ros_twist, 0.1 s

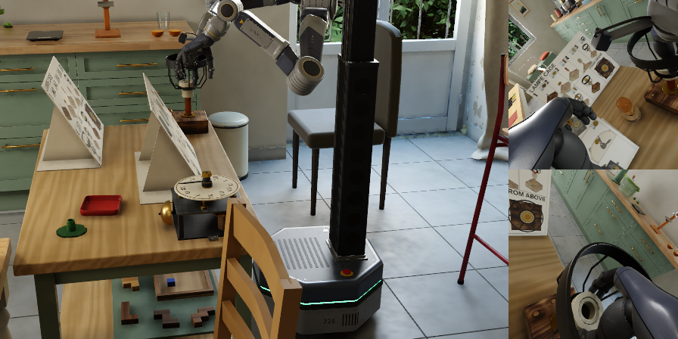R 503 37 980, -1 1 -100, 61 -79 -1, 53, tips 13 12 124, 23 81 125, 5 80 125, -10 43 56, -22 42 51. L 482 281 1061, 0 0 -100, -94 34 0, 74, tips 15 -2 125, 24 -91 126, 6 -91 126, -10 -40 66, -21 -39 59. Base. Camera 577 2427 1576, -12 -92 -36, -99 13 1

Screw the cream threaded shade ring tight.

right_twist: {linear: {x: 0.003, y: 0.010, z: -0.002}, angular: {x: -0.02, y: -0.07, z: -1.97}}
right_gripper: {position: 0.038}
right_thumb: {thumb_x: 0.000, thumb_y: 0.000, thumb_z: 0.000}
right_index: {index_x: 0.000, index_y: 0.000, index_z: 0.000}
right_middle: {middle_x: 0.000, middle_y: 0.000, middle_z: 0.000}
right_ring: {ring_x: 0.000, ring_y: 0.000, ring_z: 0.000}
right_little: {little_x: 0.000, little_y: 0.000, little_z: 0.000}
left_twist: {linear: {x: 0.000, y: 0.003, z: -0.001}, angular: {x: 0.00, y: 0.00, z: 0.00}}
left_gripper: {position: 0.074}
left_thumb: {thumb_x: 0.000, thumb_y: 0.000, thumb_z: 0.000}
left_index: {index_x: 0.000, index_y: 0.000, index_z: 0.000}
left_middle: {middle_x: 0.000, middle_y: 0.000, middle_z: 0.000}
left_ring: {ring_x: 0.000, ring_y: 0.000, ring_z: 0.000}
left_little: {little_x: 0.000, little_y: 0.000, little_z: 0.000}
cmd_vel: {linear: {x: 0.000, y: 0.000}, angular: {z: 0.00}}
